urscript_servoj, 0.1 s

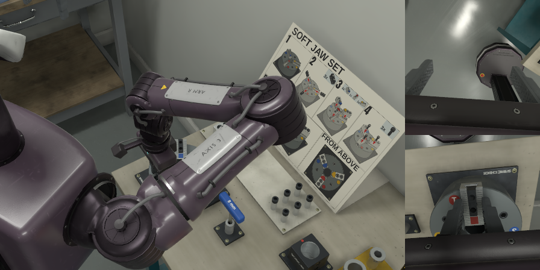R joints 109 23 -115 122 -66 6 33, 359 -64 965, 0 0 -100, 46 89 0, 26. L joints -25 145 26 89 -78 48 120, 495 347 1214, 0 0 -100, 0 -100 0, 110. Torso joints 777. Base. Camera -191 -500 1973, 55 31 -78, 51 -86 1
servoj([1.9058, 0.4074, -2.0151, 2.1212, -1.1543, 0.1029, 0.5744]) # right
rq_move(195) # right
servoj([-0.4319, 2.5361, 0.4592, 1.5609, -1.3567, 0.8449, 2.1022]) # left
rq_move(0) # left
set_torso([0.777])
set_base([0.000, 0.000, 0.0000])

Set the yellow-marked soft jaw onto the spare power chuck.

servoj([1.9324, 0.4196, -1.9930, 2.1282, -1.1742, 0.1385, 0.5737]) # right
rq_move(172) # right
servoj([-0.4309, 2.5357, 0.4592, 1.5621, -1.3571, 0.8446, 2.1025]) # left
set_base([0.000, 0.000, 0.0001])
